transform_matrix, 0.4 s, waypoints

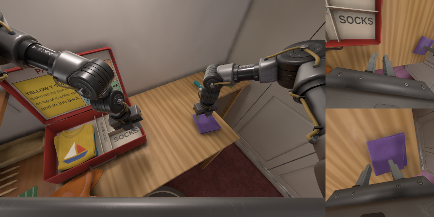R 538 -226 79, 2 -9 -100, 26 -96 9, 50. L 405 115 196, 12 -23 -97, 27 -93 25, 19. Base. Head 0 52. Camera 125 1 686, 62 0 -79, 0 -100 0
right matrix: 0.967 0.255 0.022 0.538 0.256 -0.962 -0.090 -0.226 -0.002 0.092 -0.996 0.079; gripper: 0.050
left matrix: 0.956 0.267 0.122 0.405 0.289 -0.929 -0.230 0.115 0.052 0.255 -0.966 0.196; gripper: 0.019
base: 0.000 0.000 0.000
head: 0.002 0.906

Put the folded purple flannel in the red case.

right matrix: 0.967 0.251 0.048 0.531 0.256 -0.947 -0.195 -0.212 -0.003 0.201 -0.980 0.044; gripper: 0.055
left matrix: 0.956 0.267 0.123 0.405 0.289 -0.929 -0.230 0.115 0.053 0.255 -0.966 0.196
base: 0.000 0.000 -0.001
